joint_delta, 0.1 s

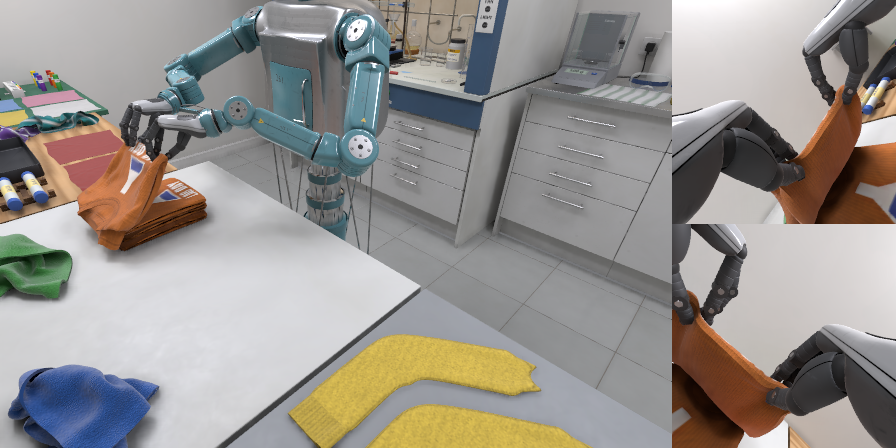R joints 64 35 -79 112 -11 -60 79, 583 -63 1015, 64 16 -75, 72 21 66, 2, tips 14 34 125, 22 52 126, 4 51 127. L joints 39 29 -41 111 17 -43 24, 574 65 1014, 55 -29 -79, -65 44 -61, 3, tips 18 -33 125, 21 -51 126, 4 -51 126. Torso joints 329. Base. Camera 846 968 1364, -57 -62 -54, -73 68 0

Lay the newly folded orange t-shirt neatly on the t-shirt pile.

R475509483518455489525498t502516495i499490496m500492496 L456500504522459510508497t499481494i498511495m500504497 B500500500
